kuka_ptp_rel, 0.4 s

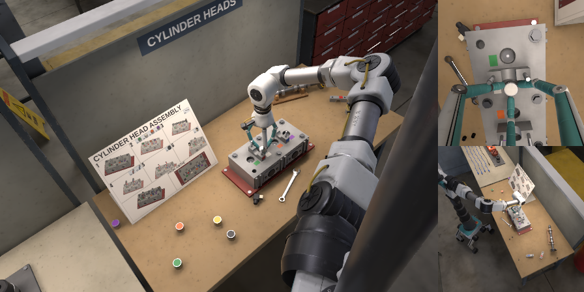R joints 39 105 -68 88 -76 63 -134, 304 -655 941, 0 0 -100, 43 -90 0, 30, tips 0 -20 199, 19 10 199, -18 10 199. Torso joints 439. Base. Camera 40 179 1952, 32 -58 -75, -92 -37 -10

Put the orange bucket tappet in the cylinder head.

PTP_REL {A1 0.46, A2 1.51, A3 1.75, A4 0.87, A5 0.39, A6 2.28, A7 -0.02}
GRIP(29.9)
SET_thumb({thumb_x 0.0, thumb_y -1.3, thumb_z 0.1})
SET_index({index_x -1.0, index_y -0.2, index_z 0.1})
